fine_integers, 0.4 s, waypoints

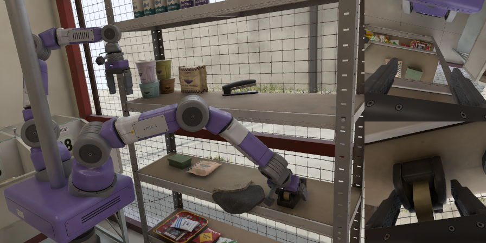R 496 -620 778, 67 0 -74, 0 100 0, 88. L 298 -11 1177, 0 0 -100, 0 100 0, 94. Camera -467 -963 1345, 74 62 -26, 62 -78 -11
49557,-61960,77815,8,24087,-50,8830,29776,-1128,117744,-2,-31408,-4,9400

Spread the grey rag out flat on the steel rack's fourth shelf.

42517,-61697,83065,962,23922,548,8830,29705,-1110,117775,1,-31416,0,9400
